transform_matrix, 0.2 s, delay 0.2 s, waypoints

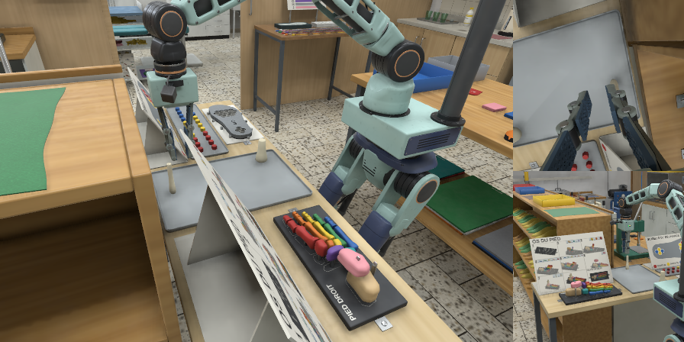R 656 13 1003, -1 0 -100, 100 0 -1, 25. Base. Camera 764 697 1389, -34 -76 -55, -92 39 3
matrix: 0.000 1.000 -0.006 0.656 1.000 0.000 0.002 0.013 0.002 -0.006 -1.000 1.003; gripper: 0.025
base: 0.000 0.000 0.000

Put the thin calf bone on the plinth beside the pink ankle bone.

matrix: -0.010 1.000 0.003 0.684 1.000 0.010 0.000 -0.014 0.000 0.003 -1.000 0.984
